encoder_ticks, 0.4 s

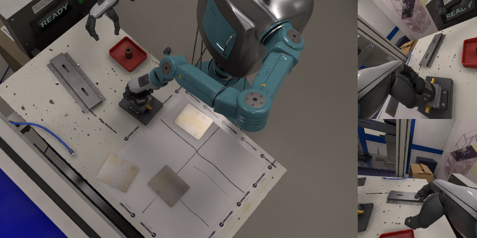R joints 80 47 -61 119 54 -77 87, 529 -126 177, 9 46 -88, 98 -19 0, 56, tips 15 12 125, 21 82 126, 4 82 125. L joints 118 36 -114 114 64 -56 72, 514 106 113, 0 1 -100, -96 29 1, 43, tips 16 -18 124, 21 -76 125, 4 -76 125. Torso joints 308. Base. Camera 732 593 1324, -23 -27 -94, -88 48 8
2954,2584,1349,3403,2666,1170,3042,56,15,12,125,21,82,126,4,82,125,3387,2457,748,3343,2778,1406,2868,43,16,-18,124,21,-76,125,4,-76,125,308,0,0,2048

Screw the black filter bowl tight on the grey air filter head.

2959,2583,1351,3404,2669,1166,3042,56,15,12,125,21,82,126,4,82,125,3370,2513,750,3238,3136,1605,2150,29,18,-49,115,20,-55,120,5,-64,122,305,0,0,2048
